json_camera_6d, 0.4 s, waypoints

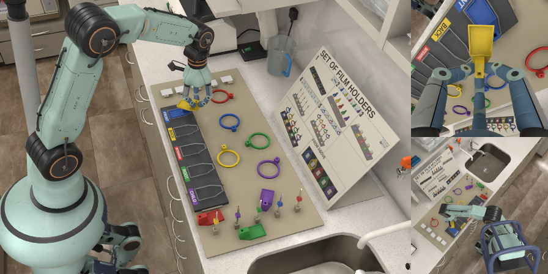R -28 -115 1437, -2 73 69, 81 -39 44, 11, tips 0 -14 146, 12 8 146, -10 6 146. Base. Camera 1086, -1 -68 -74
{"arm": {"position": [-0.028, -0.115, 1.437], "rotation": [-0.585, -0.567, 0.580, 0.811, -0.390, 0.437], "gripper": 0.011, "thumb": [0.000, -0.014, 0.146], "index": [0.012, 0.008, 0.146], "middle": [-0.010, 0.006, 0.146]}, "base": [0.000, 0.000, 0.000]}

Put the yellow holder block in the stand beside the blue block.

{"arm": {"position": [-0.033, -0.076, 1.435], "rotation": [-0.928, -0.242, 0.282, 0.372, -0.621, 0.690], "gripper": 0.000, "thumb": [0.000, -0.004, 0.142], "index": [0.000, -0.001, 0.139], "middle": [0.000, 0.000, 0.140]}, "base": [0.000, 0.000, 0.000]}
